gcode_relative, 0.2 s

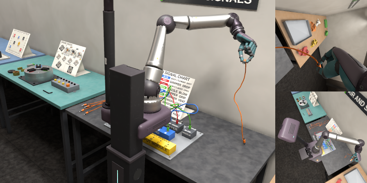R 415 -320 1345, -62 -15 -77, 24 -97 0, 1, tips 15 36 124, 17 59 125, 7 45 62, -10 43 56, -22 42 50. Base. Camera -903 -796 1726, 68 61 -40, 68 -74 2

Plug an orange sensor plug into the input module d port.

G91 G1 X0.1 Y-0.1 Z-13.8 A0.0 B0.1 C2.3 S0.0
